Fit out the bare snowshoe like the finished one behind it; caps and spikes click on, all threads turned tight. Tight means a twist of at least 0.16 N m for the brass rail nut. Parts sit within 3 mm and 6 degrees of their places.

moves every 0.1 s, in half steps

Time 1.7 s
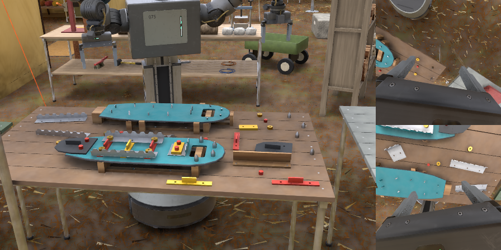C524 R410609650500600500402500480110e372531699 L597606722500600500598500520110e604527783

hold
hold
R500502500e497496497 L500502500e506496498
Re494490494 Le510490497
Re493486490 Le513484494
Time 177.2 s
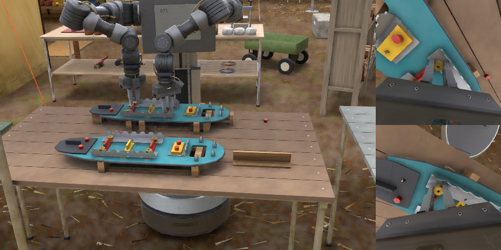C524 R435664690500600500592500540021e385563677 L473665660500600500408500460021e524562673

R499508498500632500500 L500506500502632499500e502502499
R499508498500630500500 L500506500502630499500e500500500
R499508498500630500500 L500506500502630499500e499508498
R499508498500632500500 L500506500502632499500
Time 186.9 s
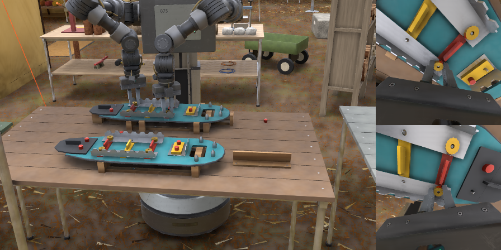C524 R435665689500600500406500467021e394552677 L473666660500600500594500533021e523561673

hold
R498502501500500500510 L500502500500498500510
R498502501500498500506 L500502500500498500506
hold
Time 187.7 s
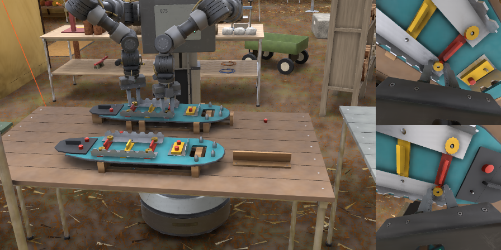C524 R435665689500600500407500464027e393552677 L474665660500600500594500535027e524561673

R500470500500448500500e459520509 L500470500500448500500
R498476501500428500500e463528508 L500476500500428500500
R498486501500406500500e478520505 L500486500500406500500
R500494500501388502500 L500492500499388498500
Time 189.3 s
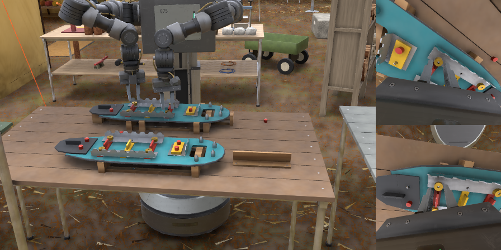C524 R435660689500600500595500531027e384558678 L474660660500600500405500469027e529567671

R501500502500374500500 L500500500499372498500e502502499
R500500500500372500500 L500500500500372500500e500500500
R500500500500370500500 L500500500500372500500e500498500
R500500500500372500500 L500500500500372500500e500498500
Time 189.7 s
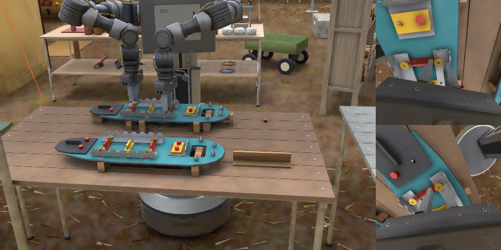C524 R435660689500600500537500593027e384559678 L474660660500600500463500407027e529567671

R501500502500374500500 L500500500499372498500e500498500
R500502500500372500500 L500502500499372498500e502506499
R500506500500382500500 L500506500500384500500e500508500
R500512500500398500500 L501512502500400500500e501514497
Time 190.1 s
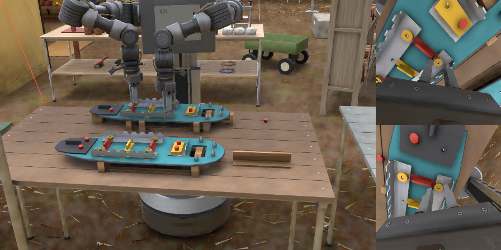C524 R435660689500600500454500589027e384560678 L473661660500600500546500411027e528568671

R500518500500422500500 L500518500500422500500e497514499
R500526500500442500473 L500526500500440500473e497524499
R501524502500466500500 L500524500500464500500
R500510500500484500500
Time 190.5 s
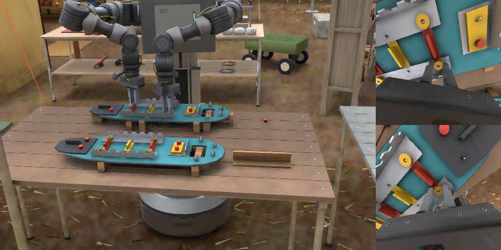C524 R435664689500600500421500562022e384564678 L473664660500600500579500439022e528571671

hold
R500506500500502500500 L500506500500502500500
R500506500500534500500 L500506500500534500500
R500506500500580500500 L500506500500580500500
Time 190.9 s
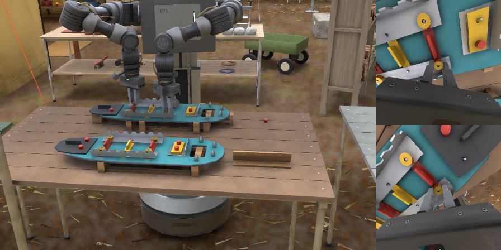C524 R435664689500600500424500565021e384564677 L473664660500600500576500435021e528571671

R500508500500612500500e501502497 L500508500500612500500
R500508500500624500500e503498497 L500508500500624500500
R500508500500626500500e501502497 L500508500500626500500
R499508498500626500500e499504498 L502508499500628500500
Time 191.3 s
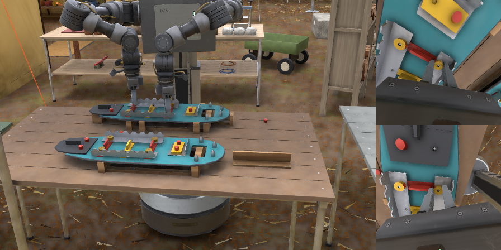C524 R435664689500600500493500600021e384563677 L473664660500600500508500400021e526566672

R499508498500626500500e504506499 L502508499500626500500
R499508498500626500500e502502499 L502508499500626500500e489488504
R499508498500628500500e500504500 L502508499500626500500e494502500
R499508498500628500500e500504500 L502508499500628500500e497504499
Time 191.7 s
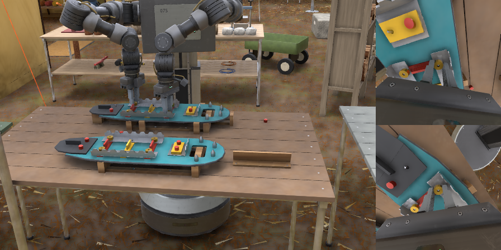C524 R435664690500600500570500572021e385563677 L473664660500600500431500428021e525562673

R499508498500626500500e500504500 L502508499500626500500e496506499
R499508498500624500500e502502499 L502508499500626500500e499508498
R499508498500626500500e502504499 L502508499500626500500e498500501
R499508498500628500500e502504499 L502508499500626500500e496502501
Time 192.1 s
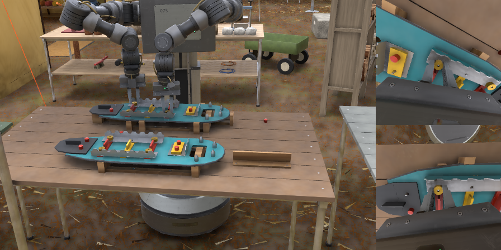C524 R435664690500600500600500495021e385563677 L473664660500600500400500505021e524562673

R499508498498626501500e502504499 L500508500500626500500e499510496
R499508498498626501500e501504497 L500508500500626500500e499508498
R499508498500626500500e502504499 L500508500502626499500e497504499
R499508498500626500500e502504499 L500508500502626499500e497506499
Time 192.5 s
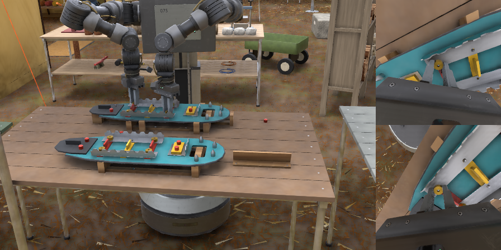C524 R435664690500600500562500422021e385562677 L474664660500600500437500578021e524562673

R499508498500624500500e502504499 L500508500502626499500e497506499
R499508498500624500500e500504500 L500508500500626500500e499506498
R499508498500626500500e500504500 L500508500500626500500e499504498
R497508499500626500500e500504500 L500508500502626499500e498500501
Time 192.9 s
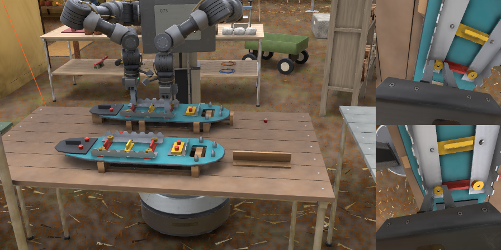C524 R435664689500600500483500401021e385562677 L474664660500600499517500599021e524562673

R497508499500626500500e502504499 L500508500502626499500e498502501
R497508499500626500500e502504499 L500508500502626499500e494496502
R497508499500596500500e497504499 L502508499500594500500
R499506498500550500500 L502506499500550500500
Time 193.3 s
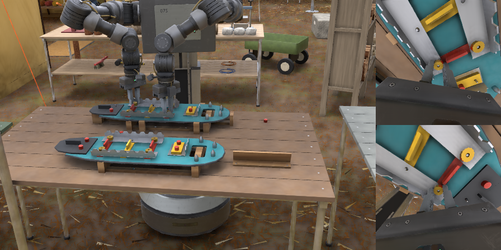C524 R435665689500600500420500441022e386562677 L474665660500600500580500560022e524561673

R499506498500516500500
L500504500502506499500
hold
hold
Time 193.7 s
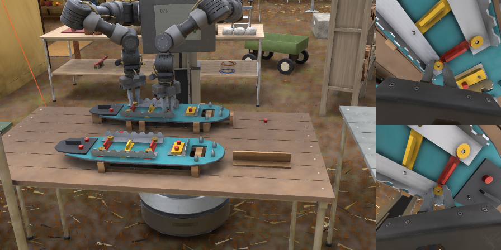C524 R435665689500600500416500446021e386562677 L474665660500600500584500554021e523561674

R499504498500512500500 L500504500500512500500
R499504498500522500500 L500504500500522500500
R499504498500528500500 L500504500500528500500
R503506501500530500500e522474495 L500504500502530499500
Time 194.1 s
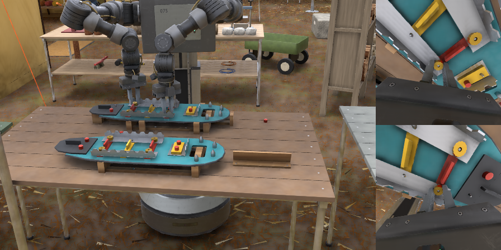C524 R435665689500600500411500454021e386562677 L473665660500600500589500545021e523560674

R500504500500528500500e560424496 L500504500500528500500
R497504499500520500500e558426498 L500504500500520500500
hold
hold
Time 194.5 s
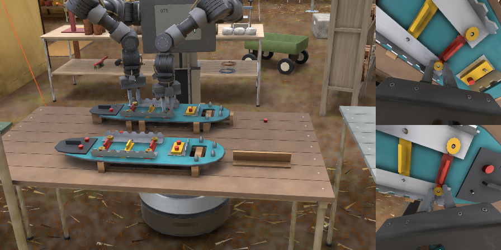C524 R435665689500600500406500465022e394551677 L473665660500600500594500535021e522559674

R497502499500504500500
hold
R497502499500504500510 L502504499500502500510
R497502499500502500506 L502504499500502500506
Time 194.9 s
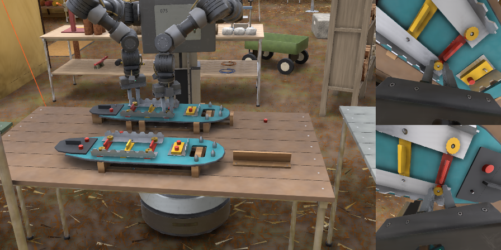C524 R435665689500600500406500466023e394551677 L473665660500600500594500535021e522559674

hold
hold
L500498500
R503494503e523476501 L500488500
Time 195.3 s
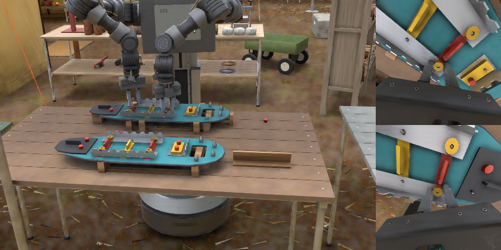C524 R435665689500600500406500466028e394551677 L474666660500600500594500534027e523560674

R503486501e554440506 L500476500
R499468498e555420516 L515452501500496500500
R498450494500500500504e526422528 L535430504500490500505
R497442476e481444531 L570430503500476500500
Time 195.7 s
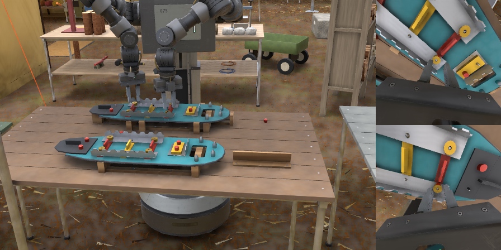C524 R435660689500600500406500466028e402538679 L476657660500600500593500537027e527553674

R490444449e440474530 L605456507500462500500
R485458421e422512519 L628482506502454499500
R482480403e426542505 L638498504502452499500
R480494397e440560496 L642500503502452499500
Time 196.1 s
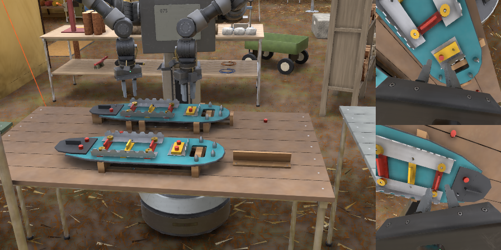C524 R432651675500600500406500466032e389538684 L500651661500600500579500562032e550547673

R477500396e455566491 L641500508500452500500
R479502400e471566488 L639500508499452498500
R479506400e489558485 L639500508499450498500
R480522410 L638500506502450499500
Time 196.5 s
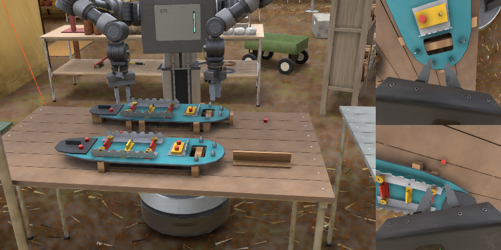C524 R428651655500600501406501466032e382550682 L528651662500600499554500584032e576546677

R485542425 L638500506502452499500e635522547
R492554448e516558478 L640500506500452500500
R498554473e507556483 L641500508499452498500e626534565
R498546492 L637506507499452498500e614536569
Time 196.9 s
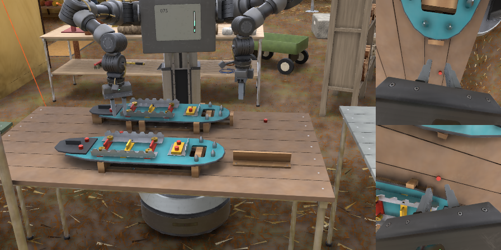C524 R425660643500600501406500466032e384560678 L556651663500600500523500597032e603551687

R498532501498500501500 L633516508501452497500
R500516500 L609536505500460500500
R502506499 L573560504500474500500e545556530
L536564501e525556511
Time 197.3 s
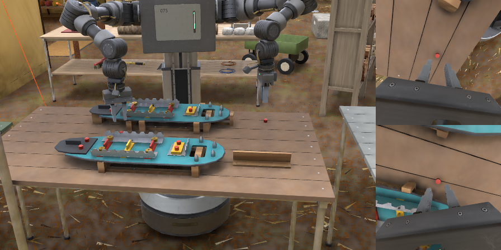C524 R425665643500600500406500466032e385564677 L577658664500600500495500600032e619560698

L511548501499496498500e508542499
L500526500e496522493
L498510501
hold
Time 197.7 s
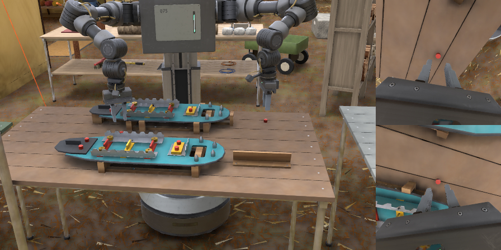C524 R425665643500600500406500466032e385563677 L579665664500600500493500600032e620566698

hold
hold
R500510500 L497510499
R501522502 L498520501
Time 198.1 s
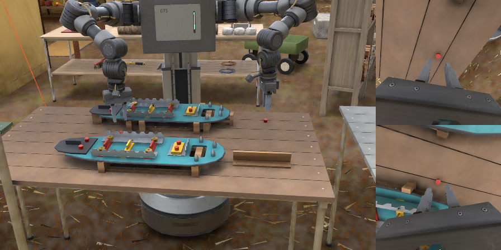C524 R425665643500600500406500466032e385564677 L579665664500600500494500600032e619566698

R499538503 L498538501
R501550502 L500550500e498538492
R500554500 L500556500e498552494
R501552502 L500552500501500502500
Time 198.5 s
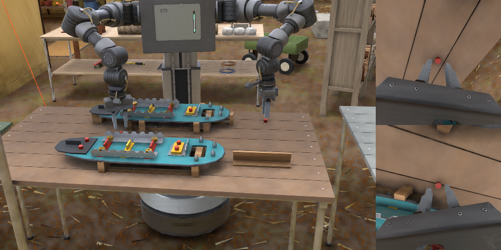C524 R425674644500600500406500466032e386570676 L579674664501600500494500600032e619573696

R500538500 L500540500
R500524500 L500524500
R500512500 L500512500
R500506500500500500468 L500504500500500500468
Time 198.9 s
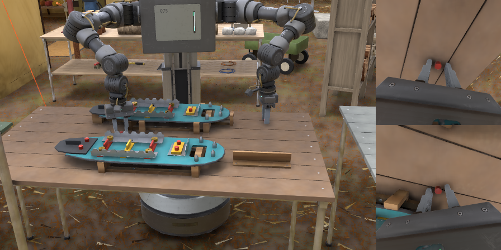C524 R425680644500600500406500466032e387575675 L579680664500600500494500600032e618577696

R500500500
hold
hold
hold
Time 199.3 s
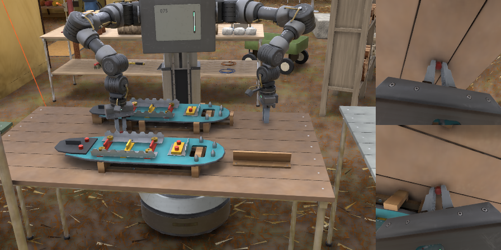C524 R425680644500600500406500466015e387575675 L579680664500600501494499600015e618577696

hold
R500498500 L500498500
R500486500 L500486500
R501468502 L500466500
R500436500 L500430500
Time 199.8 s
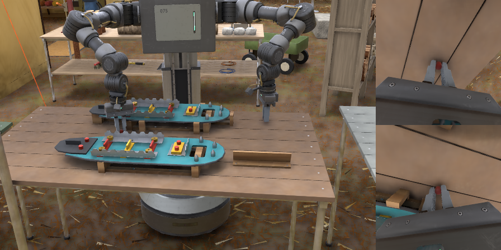C524 R425678644500600500406500466015e386573676 L579677664500600500494500600015e619576696

R499408504e487430512 L497400503
R495386516500496500500 L477384505
R491384538500488500500 L452386507e481430492
R479414574502474499500 L413418511e452444463
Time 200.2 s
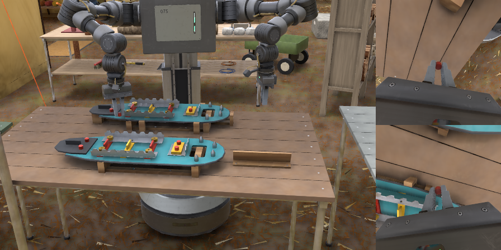C524 R425657647500600499407500463015e382558680 L575657665499600500493500600015e619564698

R469454606502464499500 L380456513e426462440
R464486623502458499500 L361488517
R464498625502456499500 L358496516
R468502617503458501500 L359500518
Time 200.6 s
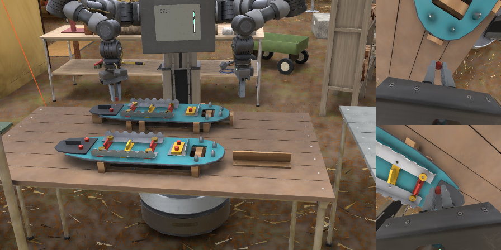C524 R418651669500600500420500440015e368552689 L549651667500600500494500600015e602559685

R473504605501464502500e459498530 L361500517
R480510582500472500500 L361500517
R484514562502478499500 L362500515e360478456
R491518537 L370502514e366472469
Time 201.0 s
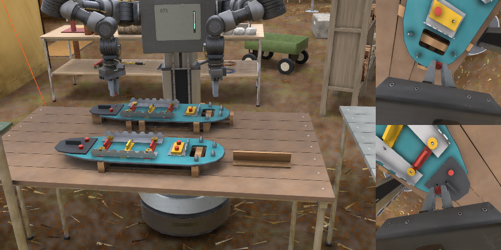C524 R414652687500600500434500424015e362553694 L521651671500600501494499600015e577558673

R495516516502494499500 L386502511
R499512504500498500500 L409508512
L433512509
L461516504
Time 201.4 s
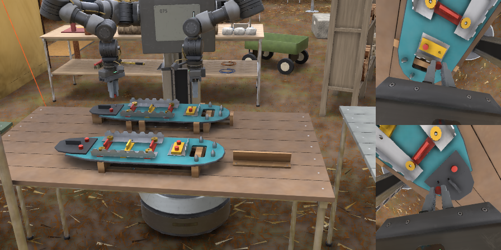C524 R413655689500600500436500423015e361555694 L502652673500600501494499600015e557557670

R502500499 L484516501
L496512501
hold
L500502500
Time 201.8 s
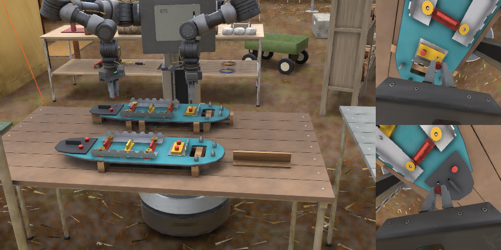C524 R413655689500600500436500423015e361555694 L500655674500600500494499600015e554559670

hold
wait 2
R500510500 L500508500
R501520502 L500516500
R501530502 L499526498499500498500
